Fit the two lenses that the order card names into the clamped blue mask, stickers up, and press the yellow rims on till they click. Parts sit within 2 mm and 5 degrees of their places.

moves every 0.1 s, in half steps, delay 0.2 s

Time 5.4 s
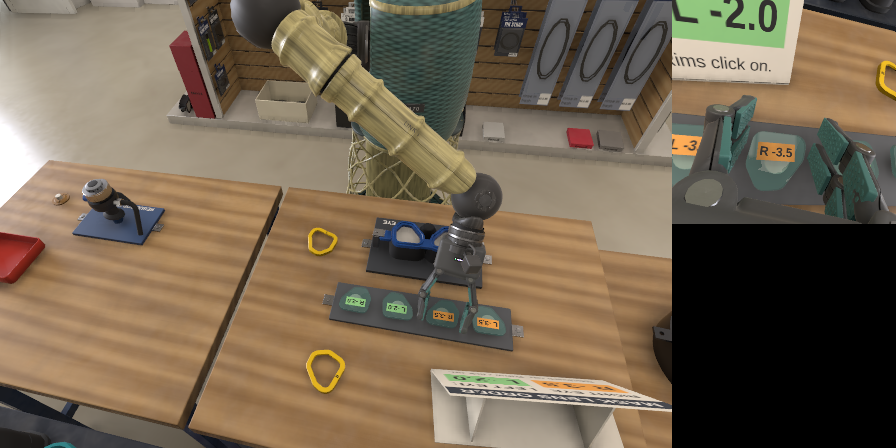C549 R540677345476576440407500538058e467569431

hold
R500500500500500500495
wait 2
R502474510
R506448525e493468524
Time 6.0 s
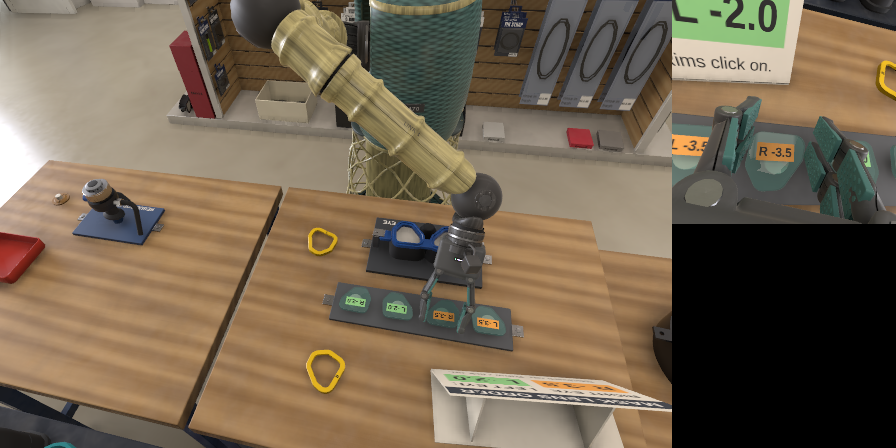C549 R540677345476576440407500538058e466569431

R513432557e489454535
R517438586500502500500e493448541
R520454606e497448542
R522472614e504454538
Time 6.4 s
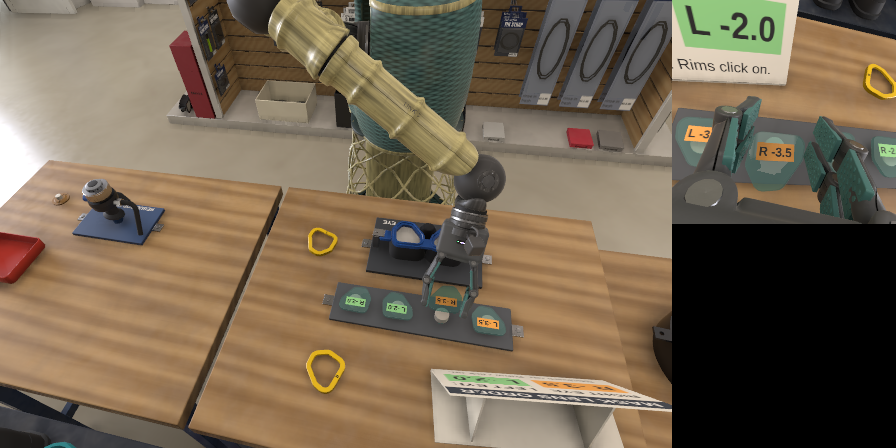C549 R542666354476576440407501538058e464559439

R520488608e510464528
R520500596502502502500e515474519
R514514571e516488507
R510520543
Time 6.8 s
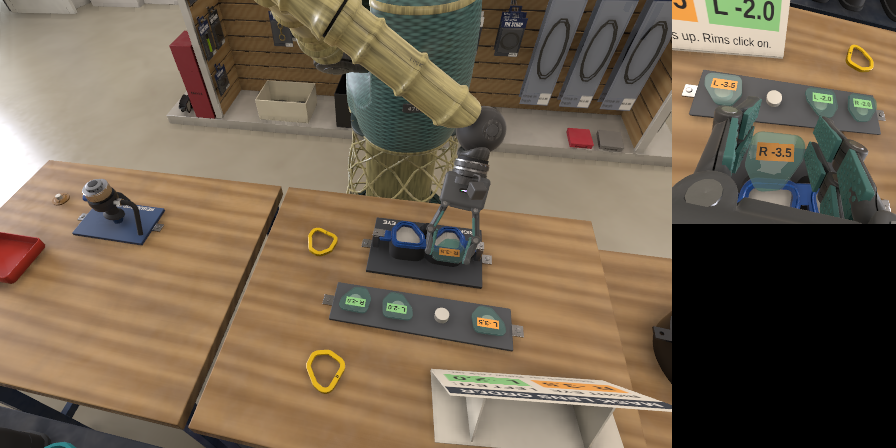C549 R547661378476576439408501538058e466551445

R504514520
R501506506
hold
hold
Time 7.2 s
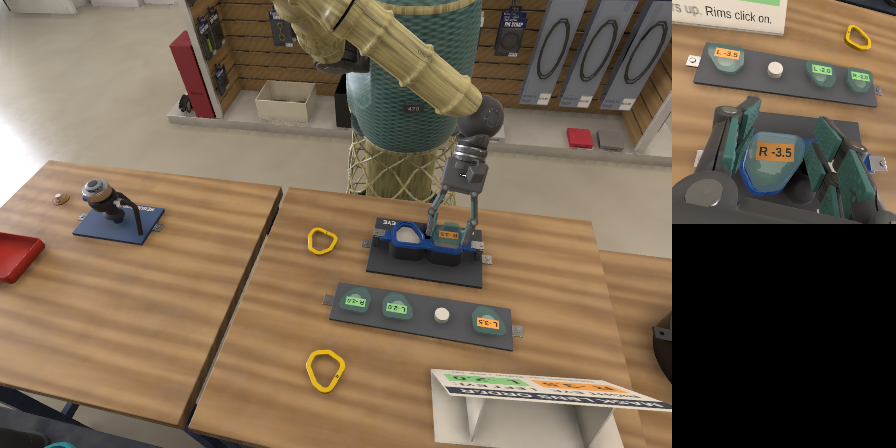C549 R548664386475576440408500539058e468550445

R502508500
R504516501
R504516501
R502510500
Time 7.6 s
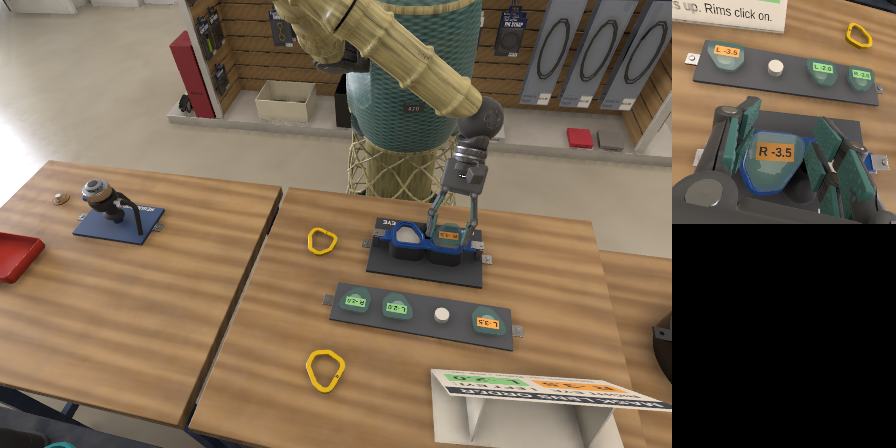C549 R549666386475576440408500539058e469551444

R500506500
R500506500
hold
R500502502500500500511
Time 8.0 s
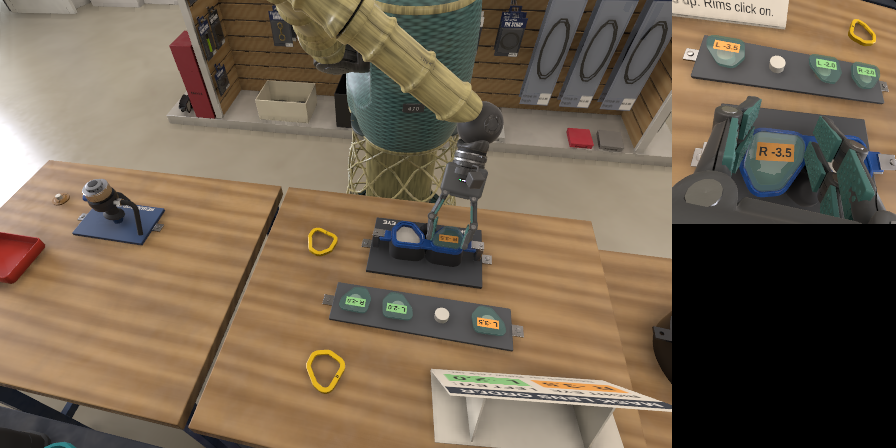C549 R549668386475576440408500539058e470552443

hold
R500500500
hold
hold
